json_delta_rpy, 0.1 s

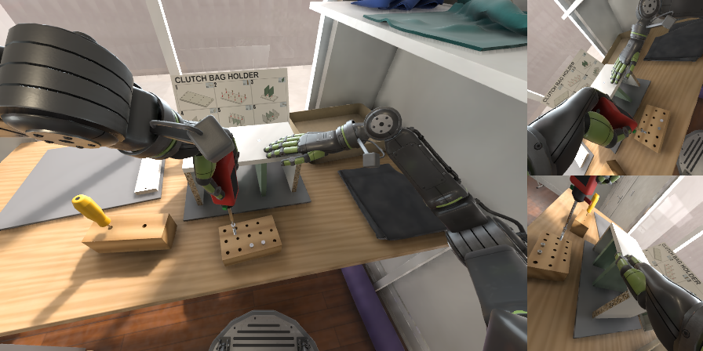R 480 -102 136, 7 23 -97, 23 94 24, 30, tips 55 104 74, 27 143 97, 5 155 100, -17 145 98, -40 123 85. L 325 74 268, -1 -3 -100, -91 41 -1, 33, tips 27 -23 124, 20 -74 126, 3 -70 125, -12 -61 121, -28 -64 109. Base. Head 0 47. Camera 98 0 525, 68 0 -73, 0 -100 0

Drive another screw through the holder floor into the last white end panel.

{"right": {"grip": 0.16}, "left": {"grip": 0.20}}
